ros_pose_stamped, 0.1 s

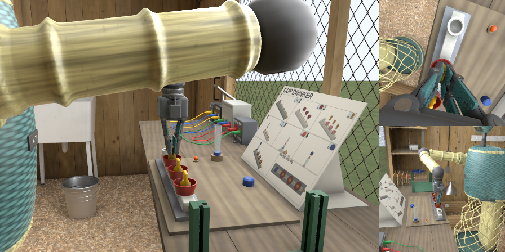R 505 283 105, 0 0 -100, 100 1 0, 7. Base. Camera 368 -652 374, 19 96 -21, 98 -19 1
pose: {position: {x: 0.5047, y: 0.2833, z: 0.1047}, orientation: {x: -0.702, y: -0.712, z: 0.003, w: 0.001}}
gripper: {position: 0.0070}
base: {forward: 0.0000, left: 0.0000, turn_left: 0.000}

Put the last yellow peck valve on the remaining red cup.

pose: {position: {x: 0.5055, y: 0.2831, z: 0.1005}, orientation: {x: -0.702, y: -0.712, z: 0.002, w: 0.001}}
gripper: {position: 0.0002}
base: {forward: 0.0001, left: 0.0000, turn_left: 0.000}
